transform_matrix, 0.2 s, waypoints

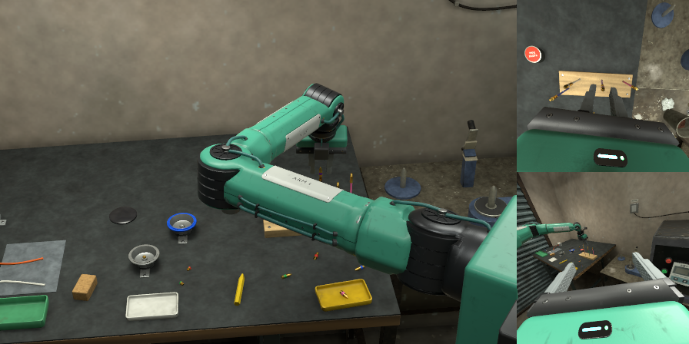R 467 -104 393, 29 96 -7, 96 -28 4, 110. L 489 691 156, 22 14 -97, 50 -87 -1, 26. Camera -932 -113 1280, 68 47 -57, 54 -84 -4
right matrix: -0.016 0.958 0.286 0.467 0.080 -0.284 0.956 -0.104 0.997 0.038 -0.072 0.393; gripper: 0.110
left matrix: 0.840 0.497 0.218 0.489 0.478 -0.867 0.140 0.691 0.259 -0.013 -0.966 0.156; gripper: 0.026

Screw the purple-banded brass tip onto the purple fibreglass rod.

right matrix: -0.017 0.958 0.286 0.467 0.079 -0.284 0.956 -0.105 0.997 0.039 -0.071 0.393
left matrix: 0.549 0.822 0.152 0.491 0.817 -0.566 0.106 0.691 0.173 0.065 -0.983 0.156
